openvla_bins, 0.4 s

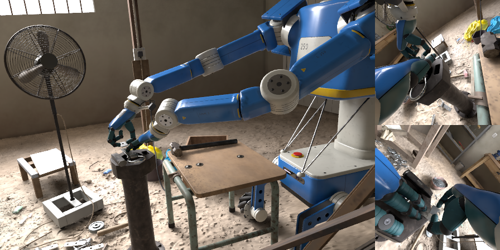R -240 79 1053, 7 96 28, -86 20 -47, 13, tips 17 24 106, 18 60 108, 6 45 65. L -123 123 997, 6 92 38, 84 16 -52, 28, tips 55 -104 74, 26 -141 100, 5 -153 102. Base. Camera 806, -7 -96 -28

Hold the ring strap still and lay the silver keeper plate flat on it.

134 140 132 128 128 128 26 128 128 128 128 128 128 128 128 128 128 128 128 128 128 128 70 128 128 128 128 128 128 128 128 129 128 128 128
